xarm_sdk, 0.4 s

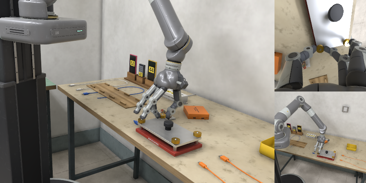R 515 162 59, -8 -15 -99, -63 -76 16, 21, tips 0 -23 175, 30 99 175, 0 21 177, -30 98 175. Base. Camera 874 -800 458, -42 86 -30, 89 46 5
arm.set_servo_cartesian([514.6, 161.5, 59.4, 170.8, -2.0, -39.5])
arm.set_gripper_position(117)
arm.move_thumb(0.0, -23.5, 175.1)
arm.move_index(30.3, 98.9, 174.8)
arm.move_middle(0.0, 20.7, 177.2)
arm.move_ring(-30.3, 98.3, 175.2)
base.move(0.0, 0.0, 0.0)

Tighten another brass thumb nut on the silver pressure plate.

arm.set_servo_cartesian([513.3, 161.7, 59.9, 170.6, -2.0, -40.0])
arm.set_gripper_position(141)
arm.move_thumb(0.0, -25.7, 175.1)
arm.move_index(30.3, 98.3, 174.8)
arm.move_middle(0.0, 23.3, 177.6)
arm.move_ring(-30.3, 98.5, 175.6)
base.move(-0.2, 0.0, 0.0)
